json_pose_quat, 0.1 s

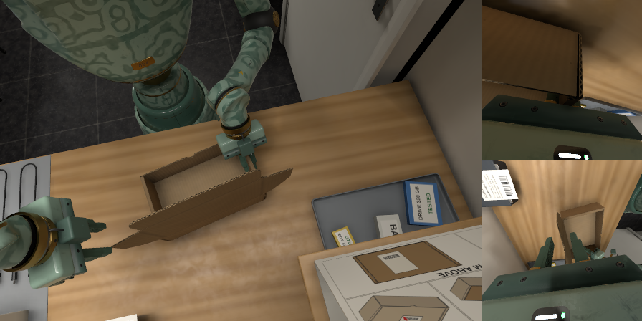R 576 -159 1081, -1 18 -98, -100 1 1, 33. L 489 149 841, 50 0 -86, 0 100 0, 9. Base. Camera 717 72 1578, -33 8 -94, 40 92 -6
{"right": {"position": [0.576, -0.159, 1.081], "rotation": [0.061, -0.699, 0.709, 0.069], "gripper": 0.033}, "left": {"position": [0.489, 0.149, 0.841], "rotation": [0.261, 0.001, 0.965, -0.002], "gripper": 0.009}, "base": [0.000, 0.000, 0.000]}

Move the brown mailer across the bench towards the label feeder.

{"right": {"position": [0.575, -0.159, 1.081]}, "left": {"position": [0.489, 0.149, 0.842], "rotation": [0.262, 0.001, 0.965, -0.004], "gripper": 0.000}, "base": [0.016, 0.012, -0.026]}
